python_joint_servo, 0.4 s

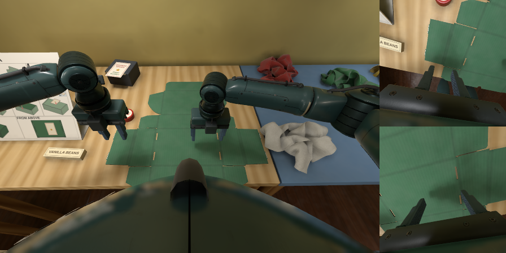R joints 71 25 -87 98 72 -87 73, 427 -60 57, -1 0 -100, 1 -100 0, 84. L joints 74 56 -80 120 81 -92 64, 383 217 131, -1 1 -100, 1 -100 -1, 40. Torso joints 467. Base. Head 0 52. Camera 105 0 528, 62 0 -79, 0 -100 0
right.servo_j([1.231, 0.435, -1.521, 1.711, 1.259, -1.522, 1.270])
right.gripper.move(0.084)
left.servo_j([1.296, 0.976, -1.399, 2.100, 1.415, -1.612, 1.120])
left.gripper.move(0.040)
torso.move(0.467)
base.move(0.000, 0.000, 0.000)
head.move(-0.001, 0.908)

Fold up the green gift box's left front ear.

right.servo_j([1.159, 0.420, -1.557, 1.648, 1.187, -1.447, 1.242])
left.servo_j([1.189, 1.064, -1.468, 2.275, 1.285, -1.525, 1.217])
left.gripper.move(0.000)
head.move(0.000, 0.906)
